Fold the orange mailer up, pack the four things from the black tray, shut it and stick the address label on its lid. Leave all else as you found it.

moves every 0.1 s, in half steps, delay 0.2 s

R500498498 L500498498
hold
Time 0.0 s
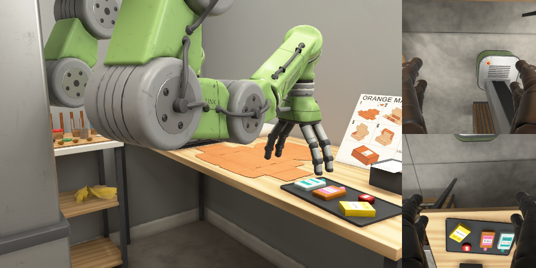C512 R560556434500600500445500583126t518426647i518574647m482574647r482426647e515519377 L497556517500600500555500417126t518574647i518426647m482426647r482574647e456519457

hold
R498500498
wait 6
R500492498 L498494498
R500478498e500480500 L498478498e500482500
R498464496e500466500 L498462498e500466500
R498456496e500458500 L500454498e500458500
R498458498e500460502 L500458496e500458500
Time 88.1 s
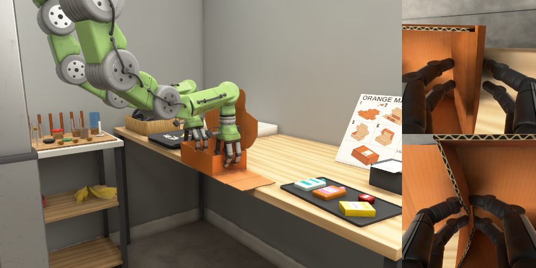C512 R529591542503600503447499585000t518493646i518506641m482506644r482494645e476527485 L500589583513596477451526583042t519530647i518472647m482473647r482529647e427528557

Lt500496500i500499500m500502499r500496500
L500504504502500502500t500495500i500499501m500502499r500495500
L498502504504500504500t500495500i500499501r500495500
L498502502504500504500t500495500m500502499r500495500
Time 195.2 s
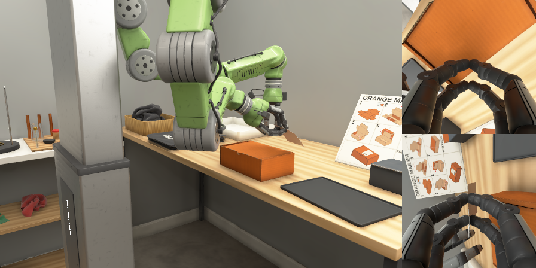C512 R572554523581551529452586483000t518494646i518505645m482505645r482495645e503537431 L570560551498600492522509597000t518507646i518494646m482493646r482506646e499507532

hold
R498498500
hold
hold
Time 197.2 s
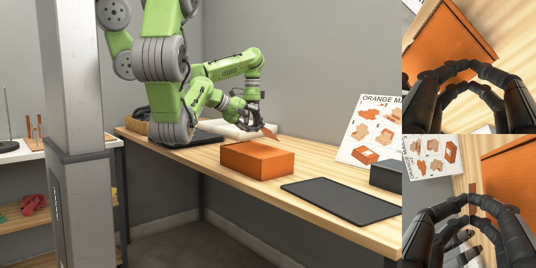C512 R556554543581551529452586483000t518494646i518505646m482505645r482495645e486537452 L554560571498600491522509597000t518507646i518494646m482493645r482506646e482507553

hold
R500516494500502500500 L517504466496500502500
R498532494500504500500 L531508441490500503500
R496538494502504500500 L537510433488500503500
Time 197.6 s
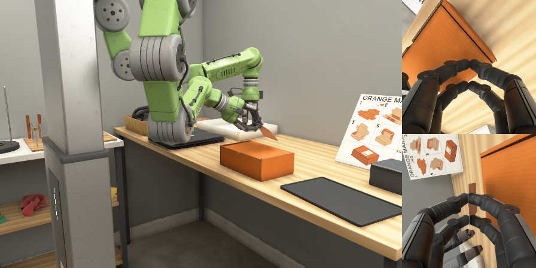C512 R555554544581551529452586483000t518494646i518505646m482505645r482495645e486537452 L553560572498600491522509597000t518507646i518494646m482493645r482506646e481507553

R496538494502504500500 L537510433488500501500
R491538493 L539510433488500501500
R487538489 L535512435490500501500r500496499
R485536489 L521526458494500500500m500504499
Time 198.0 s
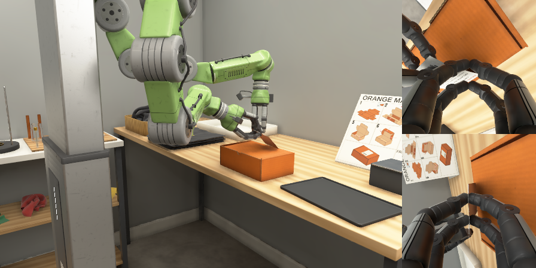C512 R555562543582550526452586485000t518494646i518505646m482505645r482495645e486538452 L561563558495599483522517596000t518507646i518494646m482493645r482506646e489504550

R485534491 L505544488
R490520497 L498546500
L496542502
L496534500
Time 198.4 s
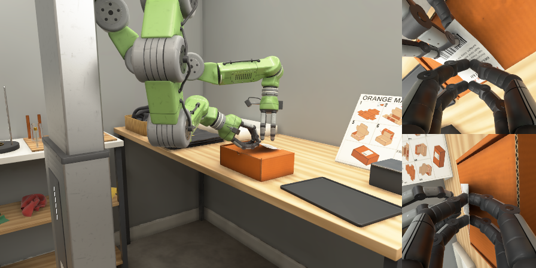C512 R552570541582550526452586485000t518494646i518505646m482505645r482495645e485539449 L566569549494597479522522595000t518507646i518494646m482493646r482506646e494503548

L498526500
R500496498500500500500 L496520498t500492497i500512495m500512494r500488494
Lt500488494i500520490m500520489r500480489
L492518497t500486494i500523489m500523488r500477488
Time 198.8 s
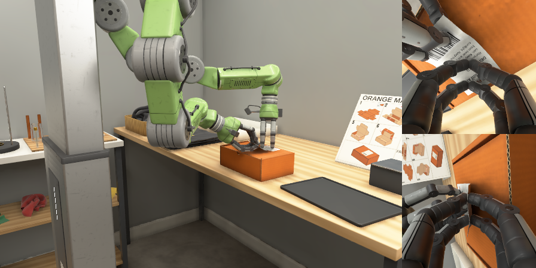C512 R552572541582551526452586485000t518494646i518505645m482507646r482496645e485539449 L566575549494598479522522595000t519505645i518493645m482493646r482506646e495505548

Lr500478488
R500500498500500500500m500481490r500517490 Lr500478488
hold
Lr500477488
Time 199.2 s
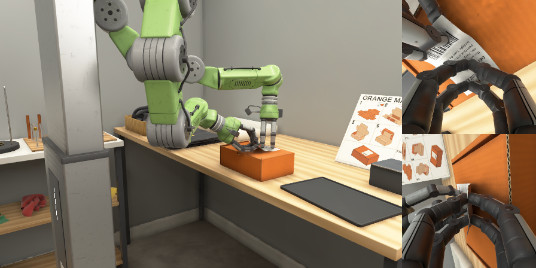C512 R552572541582551526451586484000t518494646i518505645m482507646r482496645e485539449 L567575550494598479521522595000t519504644i518494645m482495645r482505646e495505548

R500494500 Li500523488m500523488
Rt500514492i500485493m500483492r500514492 Lt499486494i500524488
Rt500506497i500493497m500493497r500506497
Rt500499500i500501500m500500501r500499500
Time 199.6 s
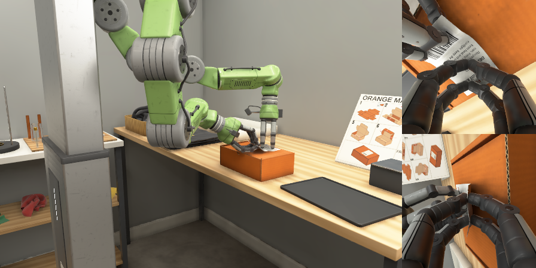C512 R552572541582551526451586484000t518494646i518505645m482507646r482496645e485539449 L567575549495598479522522595000t519504645i518494645m482494646r482504646e495505548

Rt500498500i500502500m500501500r500498500 Lr500477487
Ri500502500m500502500r500498500 Lm500524487
Rt500498500i500502500m500501499r500498500
Rt500497500i500504500m500502499r500495500
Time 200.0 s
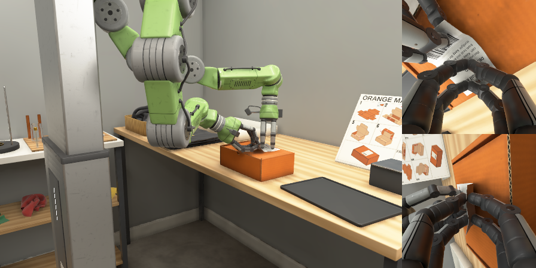C512 R552572541582551526451586484000t518491647i518507646m482510647r482494645e485539449 L567575549495598479522522595000t519503645i518493646m482494646r482504646e495506548

Rt500495500i500506500m500503498r500493500
Ri500506500m500503498r500494501
Rt500497500r500495501
Ri500502501
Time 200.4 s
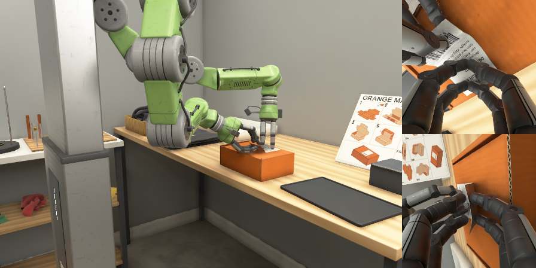C512 R552572541582551526452586484007t518488646i518511646m482515647r482490645e485539449 L566575549495598479522522595000t519503645i518493646m482494646r482504645e494506548

R494488498
R490472495
R477466488502500500500
R462468477m500491497
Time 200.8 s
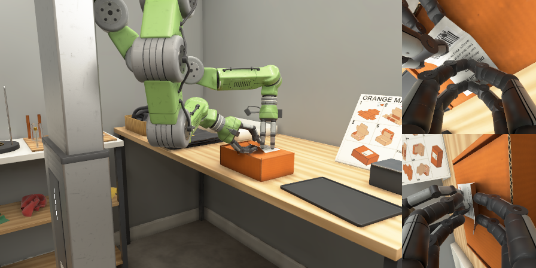C512 R552571541582551526452586484014t518485646i518515647m482520647r482486646e485539449 L566576549495598479521522595000t519503645i518493646m482494646r482504645e494506548

R470470456m500488496 L494514498
R493472434i500499499m500484495 Lr500478488
R516474422m500481493
R534476421500502502500m500480493
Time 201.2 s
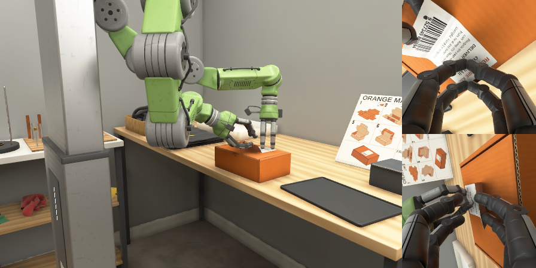C512 R547566535582551526452586485014t518485646i518515647m482528650r482485646e485538443 L566575549495597478522522595000t519502645i518492647m482494646r482504646e494506548

R553478431498504504500m500495499
R570472444498504504500m500503502
R576468450498504506500m500505503
R576468452497506506500
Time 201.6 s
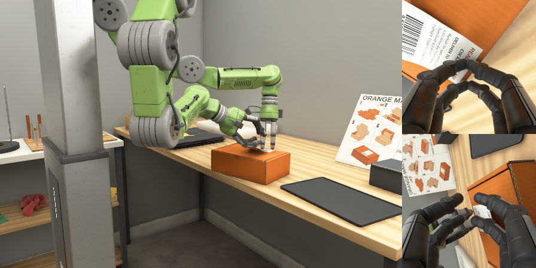C512 R554560519581552525450585485014t518485646i518515646m482510643r482485646e478534431 L566575549494598479521522595000t518502645i518492647m482494646r482504646e495505548

R576468452496506504500
R576468452498506506500
R552478468498504504500
hold
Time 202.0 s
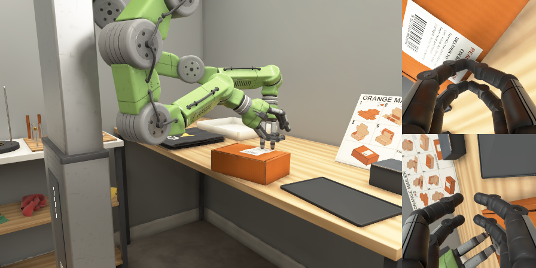C512 R571554508580556522446583485014t518485646i518515646m482514646r482485646e472533437 L566575549494598479521522595000t518502645i518492647m482494646r482504646e495505548

R500498498
R498500500
hold
hold
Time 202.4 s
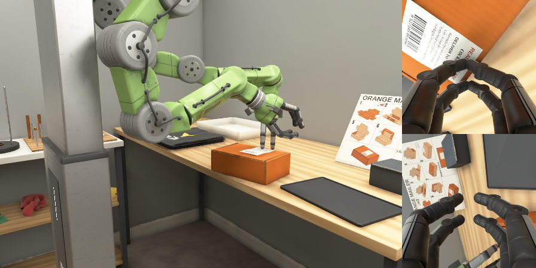C512 R577551504579558520444581486014t518485646i518515646m482514646r482485646e472533442 L566575549494598479521522595000t518502645i518492647m482494646r482504646e495505548

hold
R500500504
hold
hold
R498500500
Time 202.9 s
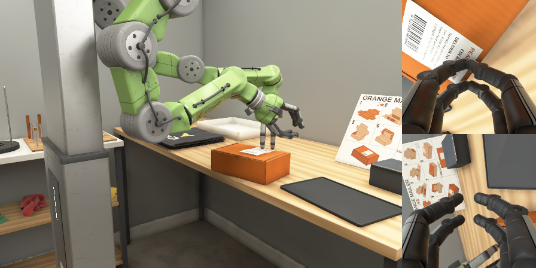C512 R578551504579558520444581486014t518485646i518515646m482514646r482485646e472533442 L566575549494598479521522595000t518502645i518492647m482494646r482504646e495505548

hold
L494506498
L498486494
L493472483500496500500
L471472464500488500500
